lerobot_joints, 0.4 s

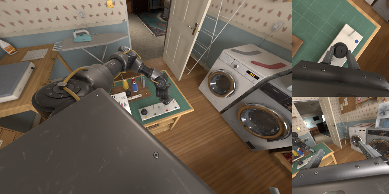R joints -36 26 40 136 -41 6 -132, 371 -360 1135, 88 47 -7, 47 -88 0, 110. L joints 73 35 -107 101 -50 -40 -37, 545 231 911, 42 -2 -91, -6 -100 0, 39. Torso joints 891. Base. Head 43 54. Camera 104 50 1577, 43 40 -81, 68 -73 0
{"right_j1.pos": -35.7, "right_j2.pos": 26.3, "right_j3.pos": 40.0, "right_j4.pos": 136.0, "right_j5.pos": -41.0, "right_j6.pos": 6.4, "right_j7.pos": -132.4, "right_grip.pos": 100, "left_j1.pos": 72.9, "left_j2.pos": 35.5, "left_j3.pos": -107.4, "left_j4.pos": 101.3, "left_j5.pos": -49.9, "left_j6.pos": -39.9, "left_j7.pos": -37.4, "left_grip.pos": 36, "t1.pos": 891.4, "forward.pos": 0.0, "left.pos": 0.0, "turn_left.pos": 0.0, "pan.pos": 42.8, "tilt.pos": 54.2}

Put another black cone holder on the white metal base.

{"right_j1.pos": -35.7, "right_j2.pos": 26.3, "right_j3.pos": 40.0, "right_j4.pos": 136.0, "right_j5.pos": -41.0, "right_j6.pos": 6.4, "right_j7.pos": -132.4, "right_grip.pos": 100, "left_j1.pos": 70.3, "left_j2.pos": 34.8, "left_j3.pos": -108.1, "left_j4.pos": 98.1, "left_j5.pos": -45.6, "left_j6.pos": -40.2, "left_j7.pos": -41.2, "left_grip.pos": 25, "t1.pos": 891.4, "forward.pos": -0.1, "left.pos": 0.0, "turn_left.pos": 0.0, "pan.pos": 42.7, "tilt.pos": 54.2}
